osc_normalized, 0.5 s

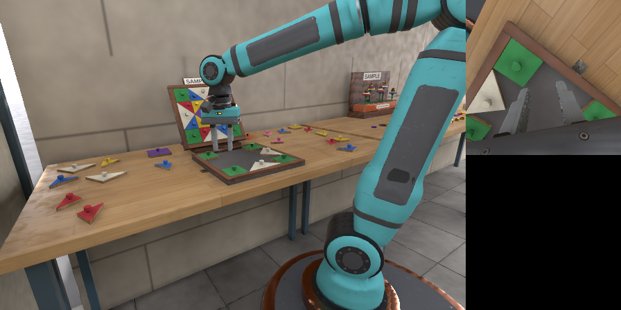R 412 166 88, 0 -1 -100, 76 64 -1, 36. Camera -183 603 286, 75 -60 -29, -63 -77 -4

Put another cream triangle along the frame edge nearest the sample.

[0.424, 0.572, -0.001, 0.009, 0.002, 0.014, 0.35]
